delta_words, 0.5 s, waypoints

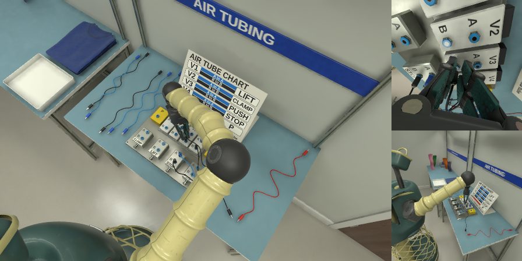R -60 1097 512, 16 91 -38, 92 0 40, 13. Base. Camera 1191, 0 90 43, 100 0 0

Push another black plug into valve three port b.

R left 1 down 16 tipaway 0 close 13 B500500500
